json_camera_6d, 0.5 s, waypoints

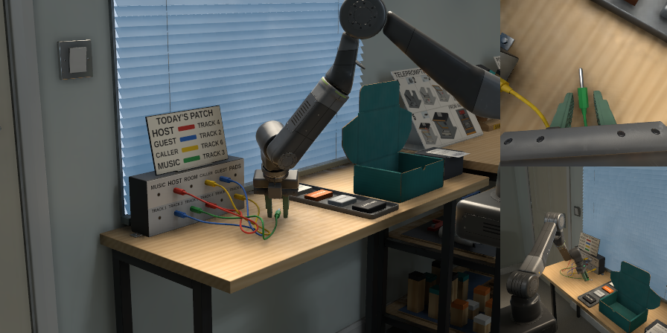R 72 118 1845, 6 82 57, 99 2 -14, 30. Base. Camera 552, -1 -97 -23
{"arm": {"position": [0.072, 0.118, 1.845], "rotation": [0.125, -0.576, 0.807, 0.990, 0.022, -0.138], "gripper": 0.030}, "base": [0.000, 0.000, 0.000]}

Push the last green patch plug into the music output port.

{"arm": {"position": [0.071, 0.118, 1.845], "rotation": [0.125, -0.576, 0.808, 0.990, 0.021, -0.138], "gripper": 0.000}, "base": [0.000, 0.000, 0.000]}
